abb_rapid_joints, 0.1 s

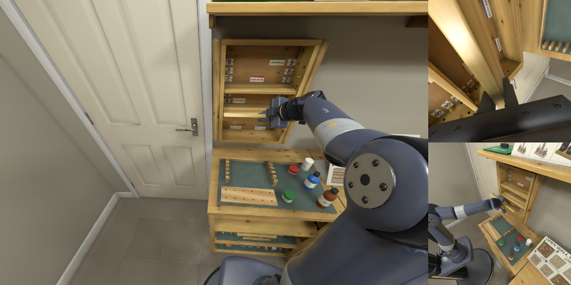R joints 1 18 78 -133 -50 45, 608 119 1238, 59 55 -59, -64 -14 -76, 16. Torso joints 528. Base. Camera 23 176 1563, 73 20 -65, 26 -97 0
MoveAbsJ [0.6,18.3,78.2,-133.2,-49.8,45.5], vmax, fine, tool0;
g_MoveTo 15.8;
Set_torso [528.3];
Set_base [0.0,0.0,0.0];

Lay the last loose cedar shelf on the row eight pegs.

MoveAbsJ [1.9,12.4,83.4,-120.0,-43.5,30.2], vmax, fine, tool0;
g_MoveTo 0.0;
